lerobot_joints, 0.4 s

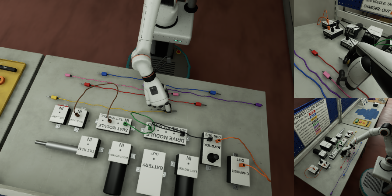R joints 7 23 119 65 41 -92, 600 108 874, -15 39 -91, 95 32 -1, 14, tips 24 42 154, 25 92 157, 9 62 105, -14 57 94, -31 55 85. Torso joints 505. Base. Camera 968 47 1790, -37 -6 -93, -18 98 1
{"j1.pos": 6.9, "j2.pos": 23.4, "j3.pos": 118.7, "j4.pos": 65.2, "j5.pos": 41.0, "j6.pos": -91.8, "grip.pos": 10, "thumb_x.pos": 24.4, "thumb_y.pos": 41.8, "thumb_z.pos": 154.5, "index_x.pos": 24.7, "index_y.pos": 91.7, "index_z.pos": 156.6, "middle_x.pos": 9.0, "middle_y.pos": 61.7, "middle_z.pos": 105.2, "ring_x.pos": -14.4, "ring_y.pos": 57.0, "ring_z.pos": 94.0, "little_x.pos": -30.6, "little_y.pos": 55.5, "little_z.pos": 85.0, "t1.pos": 504.9, "forward.pos": 0.0, "left.pos": 0.0, "turn_left.pos": 0.0}

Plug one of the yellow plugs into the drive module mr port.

{"j1.pos": 6.0, "j2.pos": 29.4, "j3.pos": 109.9, "j4.pos": 61.4, "j5.pos": 42.6, "j6.pos": -89.1, "grip.pos": 10, "thumb_x.pos": 23.9, "thumb_y.pos": 42.0, "thumb_z.pos": 154.9, "index_x.pos": 23.9, "index_y.pos": 91.9, "index_z.pos": 156.7, "middle_x.pos": 8.7, "middle_y.pos": 61.5, "middle_z.pos": 105.1, "ring_x.pos": -14.5, "ring_y.pos": 57.1, "ring_z.pos": 94.1, "little_x.pos": -30.1, "little_y.pos": 56.2, "little_z.pos": 84.7, "t1.pos": 504.9, "forward.pos": 0.0, "left.pos": 0.2, "turn_left.pos": 0.0}
